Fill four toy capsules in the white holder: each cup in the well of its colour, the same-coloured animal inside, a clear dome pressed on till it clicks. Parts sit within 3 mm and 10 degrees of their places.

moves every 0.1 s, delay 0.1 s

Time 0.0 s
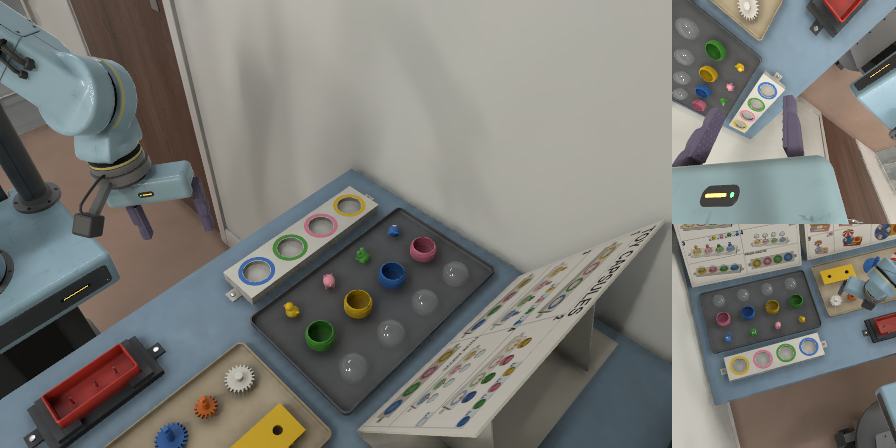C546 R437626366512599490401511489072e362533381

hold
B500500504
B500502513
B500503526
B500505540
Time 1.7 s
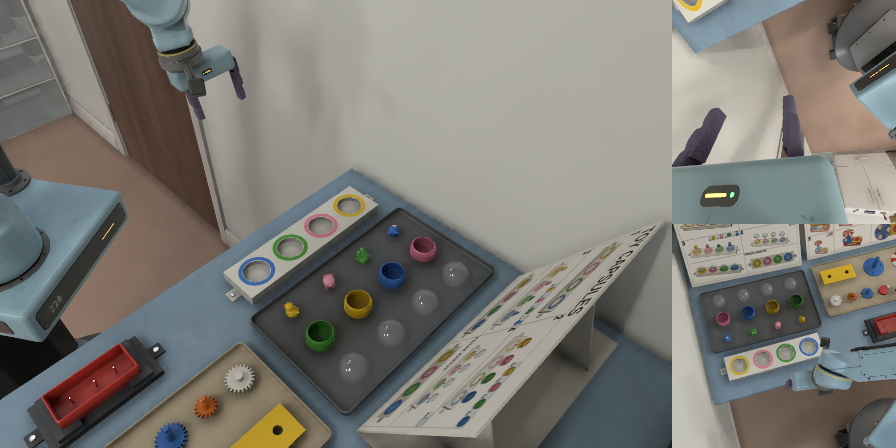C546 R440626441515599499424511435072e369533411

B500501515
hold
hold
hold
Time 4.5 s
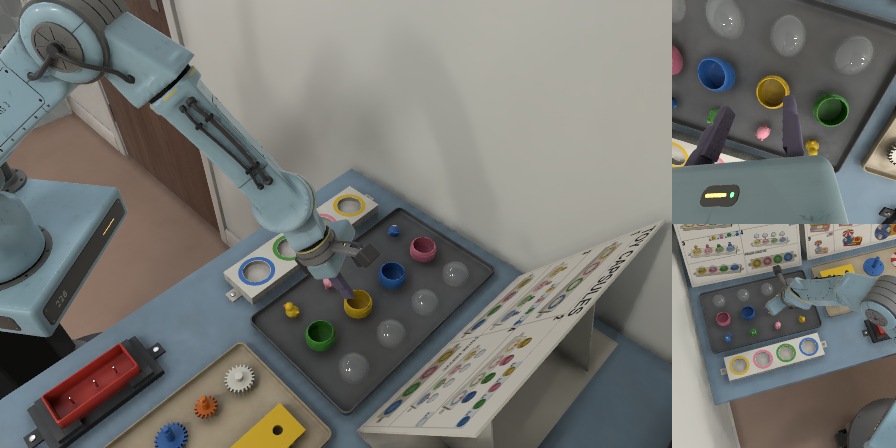C546 R507671373549586485471500404060e426568390

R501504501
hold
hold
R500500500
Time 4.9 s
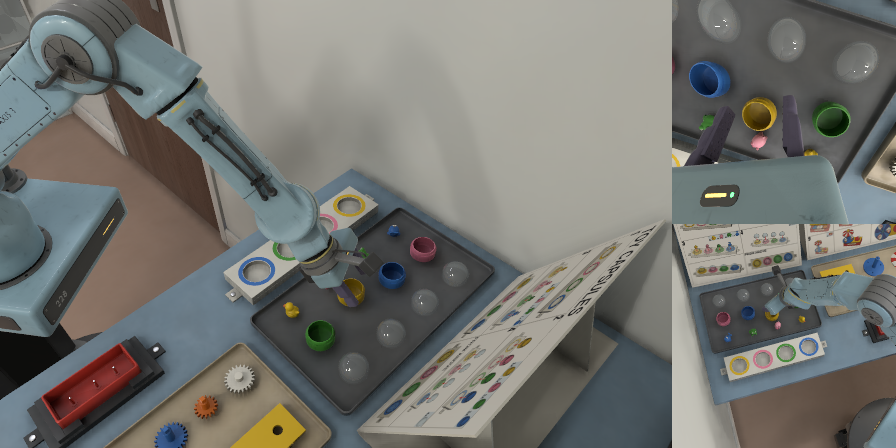C546 R507672373549586485472500404060e427569390

hold
hold
R497497506500499500500
R495495512500498500500
R493500516500498500500
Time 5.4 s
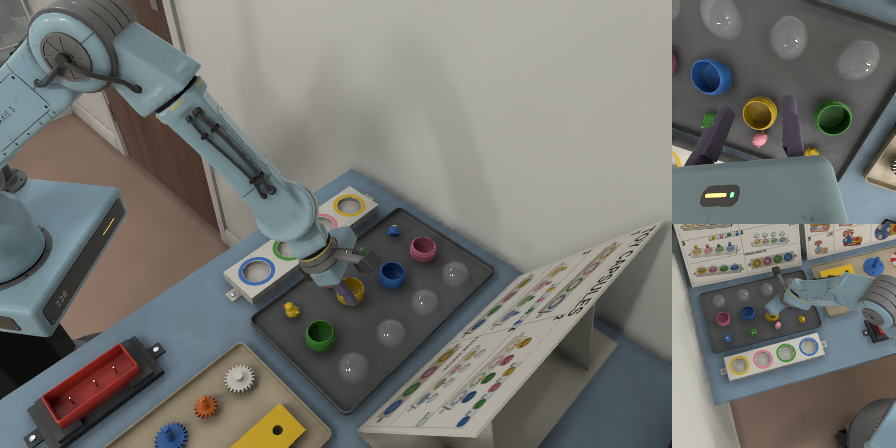C546 R506671375549586486473500404060e426568391

R493507515500498500500
R496507509
R498503504500499500500
hold
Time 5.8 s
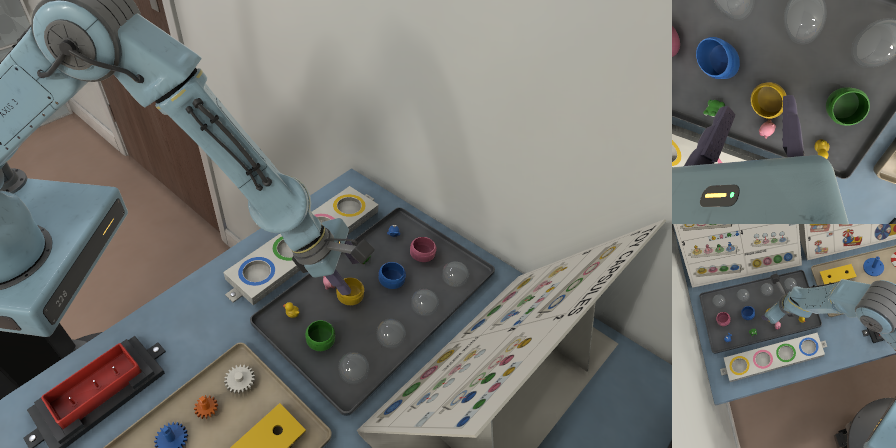C546 R504673380550586487475500403060e426568395

hold
hold
R500514500
R500525500
R500522500
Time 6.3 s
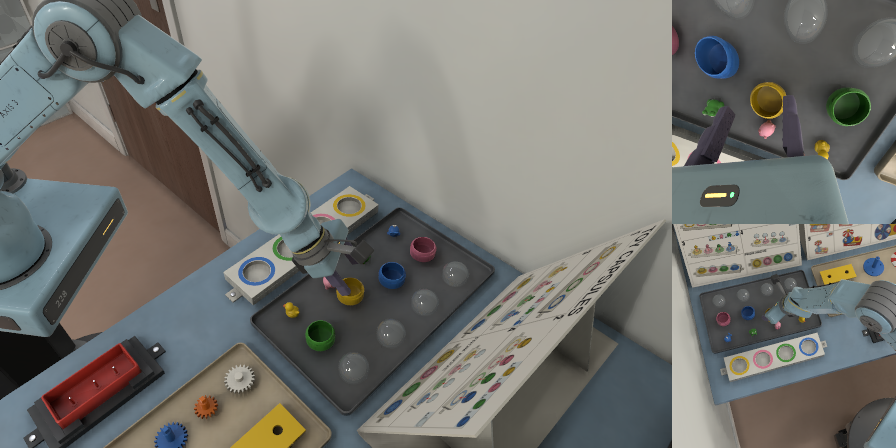C546 R504677379550586487475500403060e429571396

R499510500
R499503500
R500502500
hold
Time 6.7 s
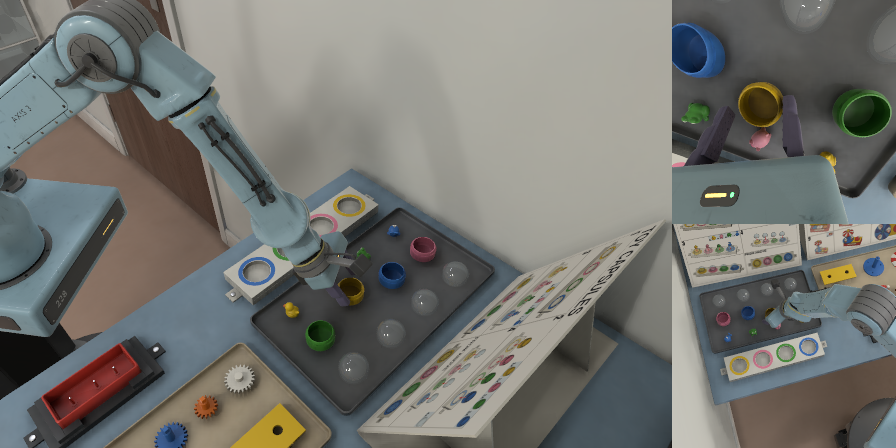C546 R504682380550586487475500403060e430573397

R500500500500500500485
hold
hold
hold
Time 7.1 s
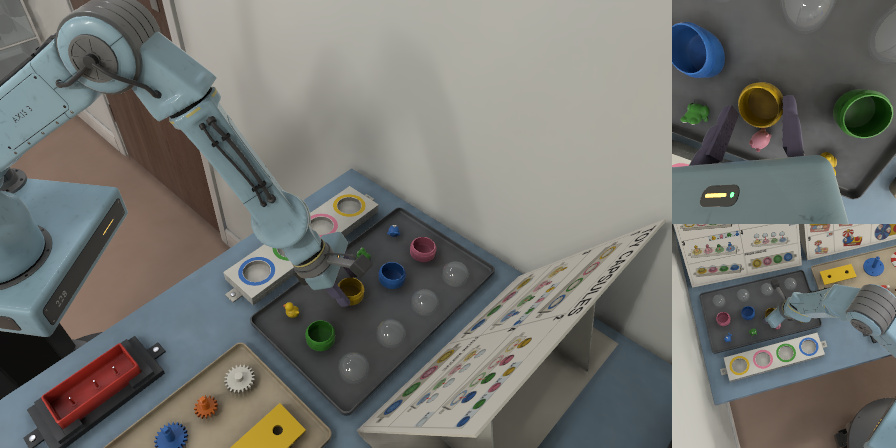C546 R504682380550586487475500403049e430573397

R500500500500500500495
hold
hold
R500483500
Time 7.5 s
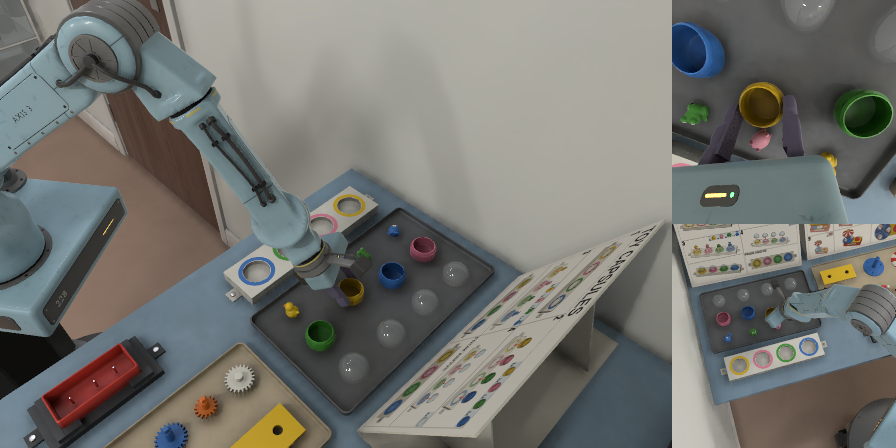C546 R504682380550586487475500403048e430573397

R500466503
R499455511500498500500
R500455521500496501500
R500462533500494501500
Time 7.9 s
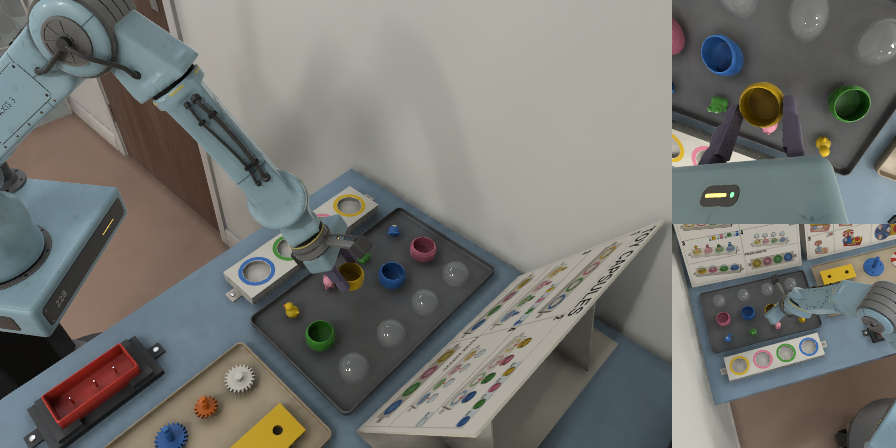C546 R504667383550586488477500403048e422562395

R500472543500493500500
R500487551500491500500
R500498555500490500500
R500508555500490500500e503505529
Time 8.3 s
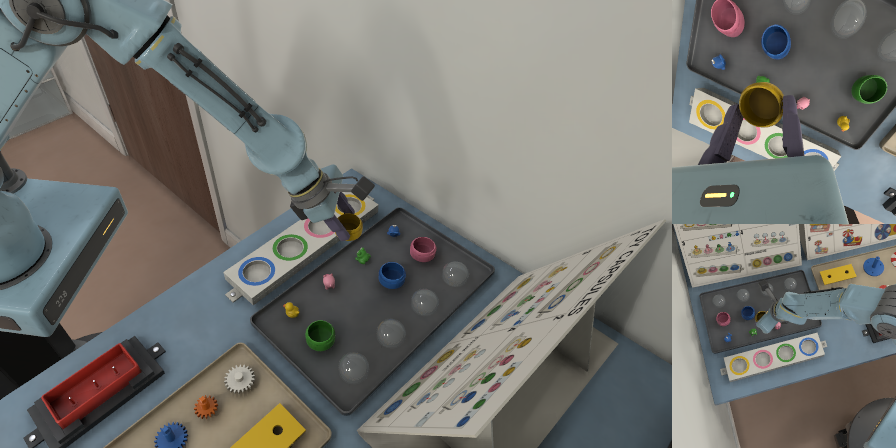C546 R503657402551586494489500401048e417558403

R500514553500491500500e506509530
R500519551500491500500e508512529
R500522548500491500500e509515528
R500522537500493500500
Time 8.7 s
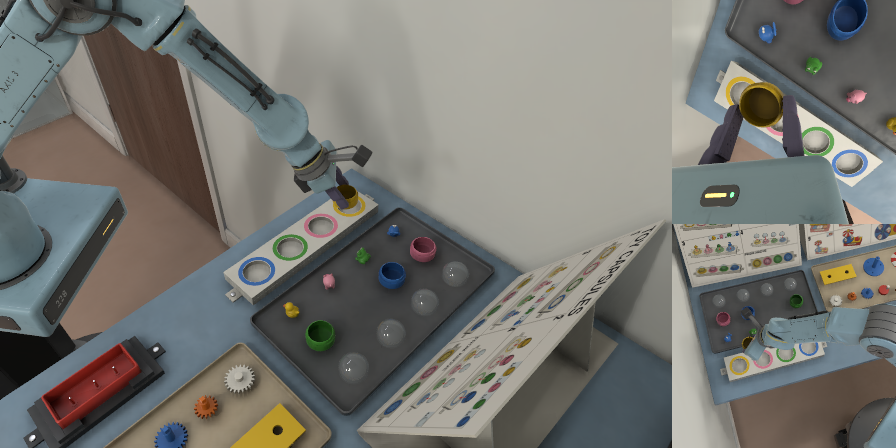C546 R503664425551586501503500400048e420563416

R500518525500496500500
R500511513501498500500
R500504504
hold
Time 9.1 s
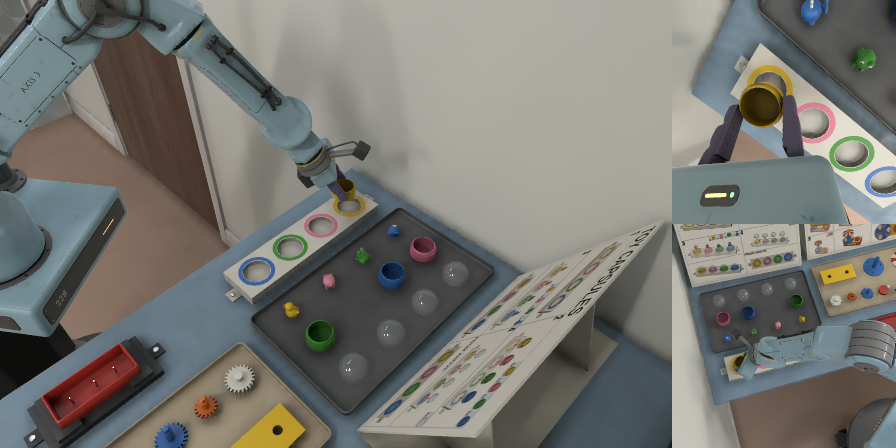C546 R503670435551586504509500400048e422567420

hold
hold
R506507500
R511515500
